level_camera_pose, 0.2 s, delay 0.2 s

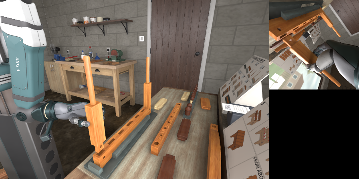R -129 222 346, 76 -4 -65, 65 0 76, 36, tips 16 20 125, 21 71 125, 4 71 125. Base. Camera 1199, -1 34 94, 100 2 0
R468555336576496435565500576036t500500500i500500500m500500500 B500500500

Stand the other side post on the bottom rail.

R468559337576495435565501576021t501519496i500486496m500494498
